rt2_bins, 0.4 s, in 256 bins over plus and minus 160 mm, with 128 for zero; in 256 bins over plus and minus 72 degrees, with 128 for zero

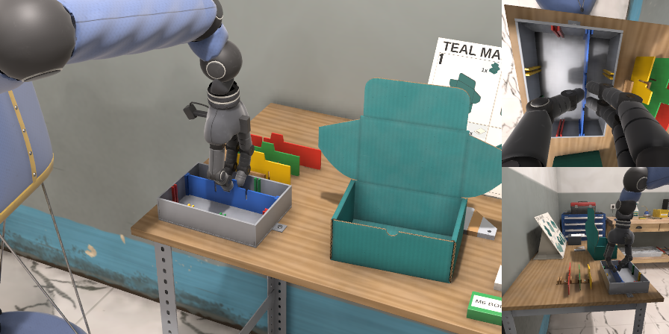R 646 31 69, 0 9 -100, 16 98 9, 0, tips 0 -12 176, 15 10 178, -15 10 178. Camera 1142 -1302 924, -28 82 -50, 95 31 -2

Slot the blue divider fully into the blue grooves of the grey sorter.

0 128 128 128 128 128 128 234 128 124 128 128 133 128 128 133 128
